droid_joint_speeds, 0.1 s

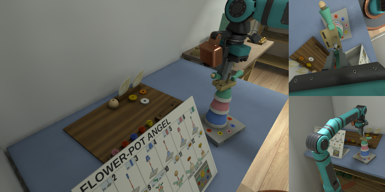R joints 1 -11 105 3 86 -76, 543 2 262, 1 6 -100, -96 27 0, 14. Base. Camera 309 607 586, 59 -56 -58, -68 -73 1

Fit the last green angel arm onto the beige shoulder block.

[0.00, -0.02, 0.03, 0.01, -0.01, -0.22, 0.91, 0.000, 0.000, 0.00]
